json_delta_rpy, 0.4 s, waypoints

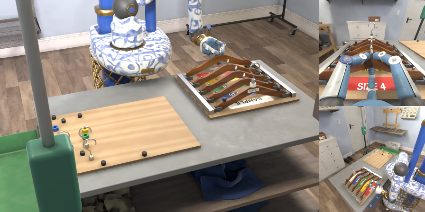R 226 374 106, 100 0 2, 1 -87 -49, 23, tips 0 -13 145, 10 5 146, -30 17 146. Base. Camera 1868 -476 921, -82 28 -51, 33 94 -2

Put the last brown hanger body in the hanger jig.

{"arm": {"position": {"x": 0.1, "y": -0.1, "z": -15.4}, "rotation": {"roll": 0.0, "pitch": 0.1, "yaw": 0.1}, "grip": 0.05, "thumb": {"thumb_x": 0.0, "thumb_y": 11.1, "thumb_z": -5.8}, "index": {"index_x": -14.2, "index_y": -9.6, "index_z": -9.1}, "middle": {"middle_x": 14.9, "middle_y": -8.3, "middle_z": -5.3}}, "base": {"forward": 0.0, "left": -0.1, "turn_left": 0.0}}
